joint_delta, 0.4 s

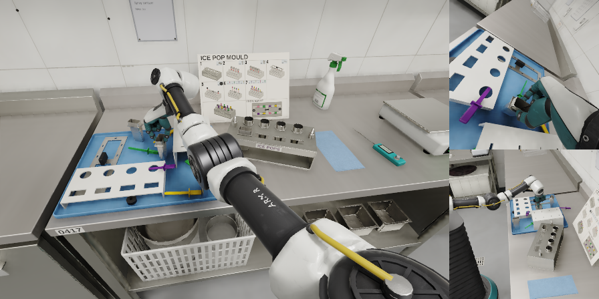R joints 72 11 36 34 -85 -53, 691 -266 997, 0 0 -100, 68 73 0, 10, tips 15 29 124, 15 62 125, 7 44 70, -10 40 62, -21 39 56. Torso joints 357. Base. Head -38 39. Camera 76 -57 1468, 59 -48 -65, -62 -78 2

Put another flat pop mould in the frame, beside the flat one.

R501500511499490506490t501510497i502490497m500500496r500500496l500500498 B500500500
